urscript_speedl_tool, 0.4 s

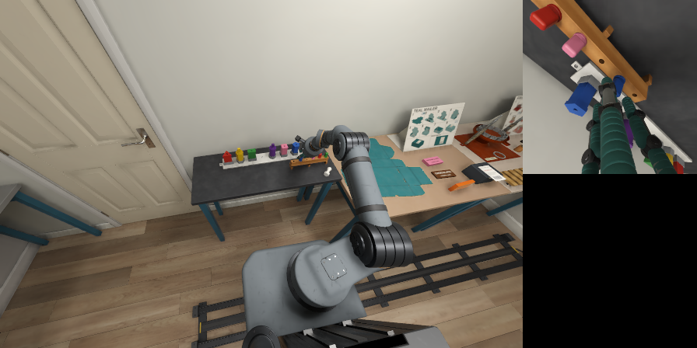R 249 778 753, -11 86 49, 17 51 -85, 36. Base. Head -9 52. Camera 882, 0 79 61, 100 0 0

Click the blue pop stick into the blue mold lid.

speedl(in_tool([0.001, 0.000, 0.031, 0.02, 0.00, 0.00]), a=5)
rq_move(235)
set_base([0.000, 0.000, 0.000])
set_head([0.00, 0.00])
